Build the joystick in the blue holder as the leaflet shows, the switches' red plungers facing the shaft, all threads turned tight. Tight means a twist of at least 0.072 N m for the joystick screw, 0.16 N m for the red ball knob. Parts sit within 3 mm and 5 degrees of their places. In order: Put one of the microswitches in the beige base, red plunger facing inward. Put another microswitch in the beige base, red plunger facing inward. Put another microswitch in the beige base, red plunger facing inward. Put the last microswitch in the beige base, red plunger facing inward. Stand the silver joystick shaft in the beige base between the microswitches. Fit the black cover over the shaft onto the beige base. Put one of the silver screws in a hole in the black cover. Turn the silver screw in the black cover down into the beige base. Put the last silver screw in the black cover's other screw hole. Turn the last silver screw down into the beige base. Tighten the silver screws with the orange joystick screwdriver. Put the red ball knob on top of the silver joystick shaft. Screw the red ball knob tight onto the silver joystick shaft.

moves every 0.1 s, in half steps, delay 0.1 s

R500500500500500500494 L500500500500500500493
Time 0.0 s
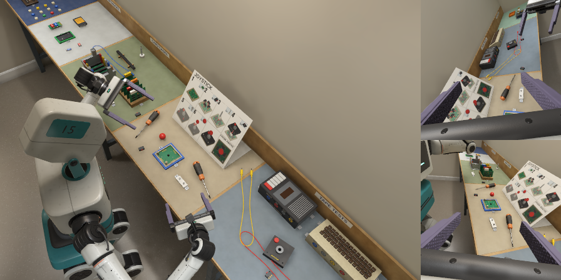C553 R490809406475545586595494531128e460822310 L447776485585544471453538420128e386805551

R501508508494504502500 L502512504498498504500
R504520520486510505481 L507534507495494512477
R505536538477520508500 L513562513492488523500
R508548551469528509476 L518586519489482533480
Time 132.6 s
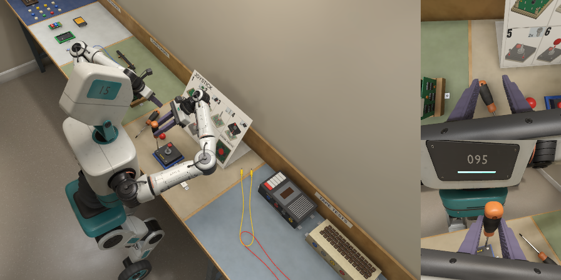C553 R452821497424560475469501595032e509794440 L449841560540588525567490427049e361785586

hold
hold
hold
R499500508
R499500516
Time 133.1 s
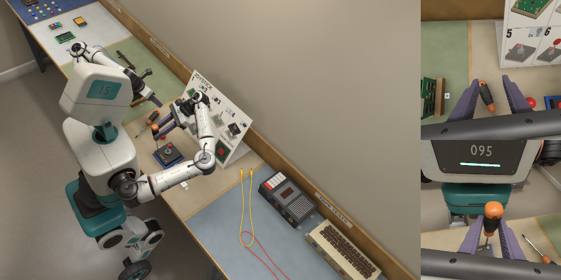C553 R452825497425559472465500594032e509796442 L449841560540588524567490427049e361785586

R499502512
R498504504
R498506500
R498506498
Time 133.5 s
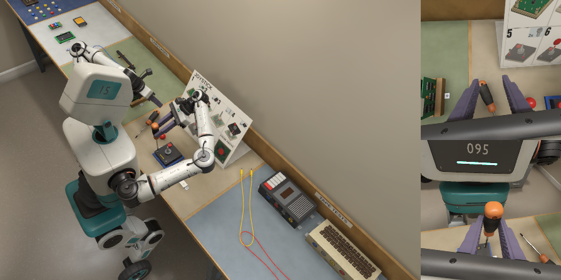C553 R452825499425559472465500594032e508797444 L449841560540588524567490427049e361785586

R498508498
R500508500
R500506502500510500500
R500504502500520498500
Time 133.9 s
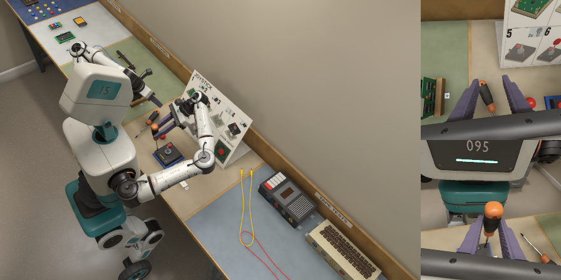C553 R452827499424559472466500594032e509797442 L449841560540588524567490427049e361785586

R500504502502530498500e520494446
R500504502500536500500
R502504502500540500500
R502504502500540498500
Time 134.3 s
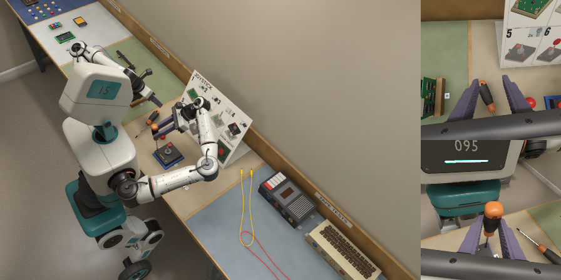C553 R451827499420559488485500599032e512797433 L449841560540588524567490427049e361785586

R502504502500534498500
R502504502500522498500
R502504502498502498500
R500504502500486498500
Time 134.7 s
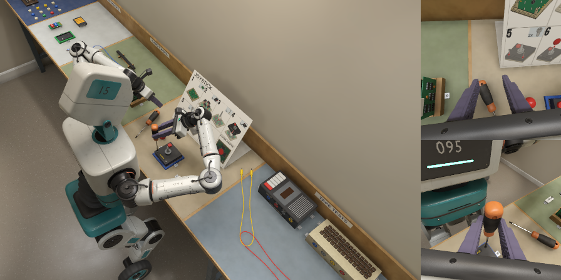C553 R452827499420559507508500600032e515797422 L449841560540588524567490427049e361785586

R500500500500486498500
R500492500
R500480500
R500470500e496478504
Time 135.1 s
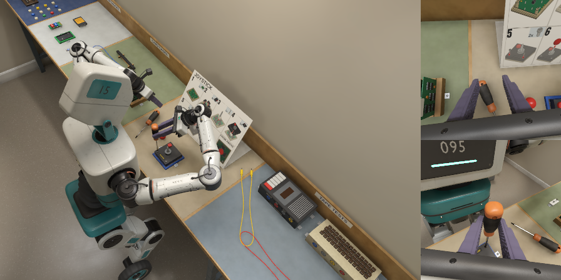C553 R452826499420560501501500600032e514796425 L449841560540588524567490427049e361785586

R500478500
hold
hold
hold
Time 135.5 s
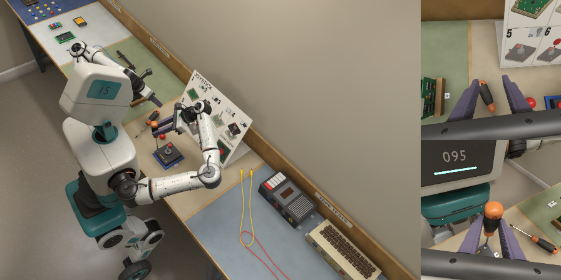C553 R452822499420560501501500600032e514794425 L449841560540588524567490427049e361785586

R503484486490506497500 L504508482492488503503
R510468471477512492500 L509518459482474505505
R529452457466522483500 L515528435473460510500
R548444450460532475500 L517536418467448515503
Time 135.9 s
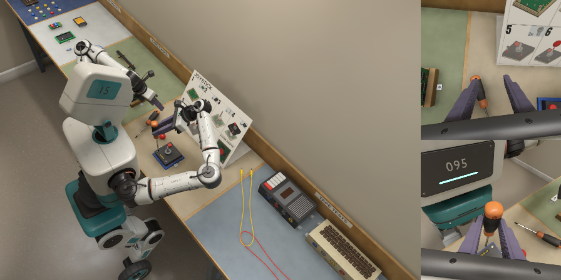C553 R453818495423564499508511599032e513791423 L451844554534592521577486437054e366783586

R572448454461536469500e479424460 L519542412467442519500e611468479
R589460462465538467500 L519544414469438519503
R602472473471538468500 L516546422474438520500
R609484479477536468500 L512546431476442522500
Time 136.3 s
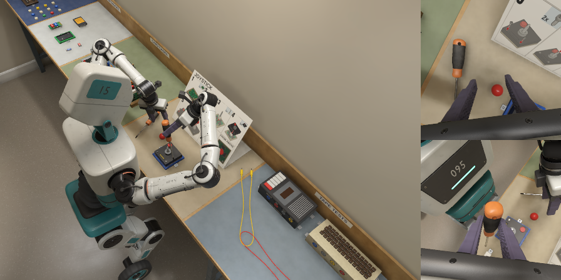C553 R470807486439579499540532586032e509776415 L455853536514599510597488480061e390776582

R611496479481534465500 L508542453481454518500
R604512475481530463500e485472485 L504534476489468511500
R576546470481516463500 L501518490495484506500
R547582468477504466500
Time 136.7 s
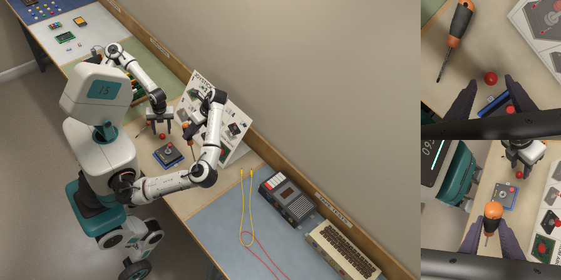C553 R492808481461592499566529569032e506769412 L456861527500600500599500512061e403779578

R530602475471504468500 L500500500
R521606484469510468500e500502528 L500500502500500498500
R517606491469514466500e497498540
R517604493471516464500
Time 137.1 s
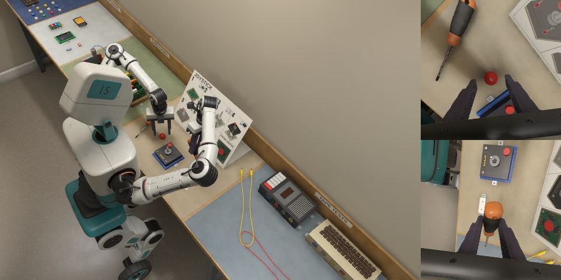C553 R499830476483596479577526559032e507769414 L456862527500600500599500512061e404780578

R517604493471516462500
R518602495473516462500
R518596496475516462500
R516590497477516464500
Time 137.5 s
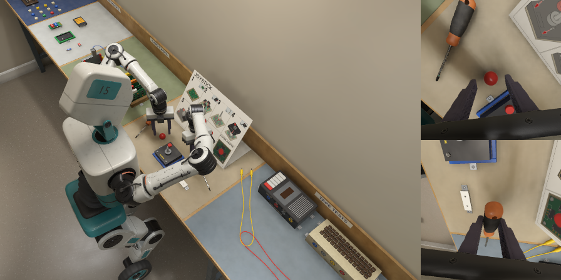C553 R503855474509590457590511542032e505773432 L456862527500600500599500512061e404779579

R512570497484512471500e487522565
R508548499492506481500e490514543
R504524500497504490500
L500500498
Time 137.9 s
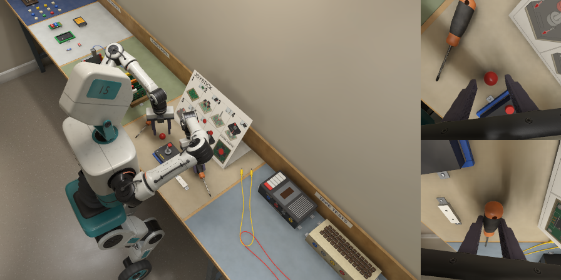C553 R505866474520584449593500536032e504777442 L456862527500600500599500512061e404779579

hold
hold
hold
hold
R498504500 L500518500500500500495
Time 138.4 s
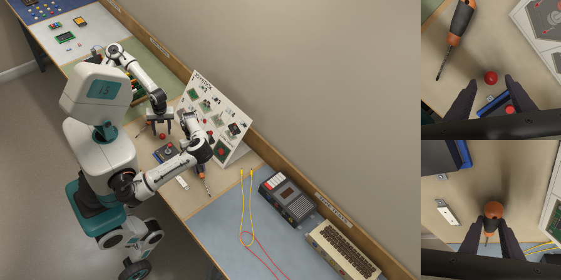C553 R505867474520583449593500536032e503777442 L456862527500600500599500512061e404779578

R498510500 L500536500500500500489
R498514498 L498544500
R500514498 L500538500
L500522500
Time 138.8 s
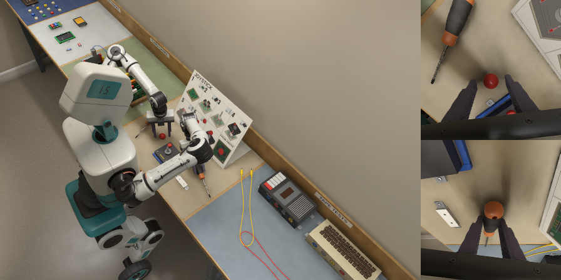C553 R505868474520583449593500536032e504778443 L456868527500600500599500512061e405782579

hold
hold
R500500500500500500517 L500500502500500500476
hold
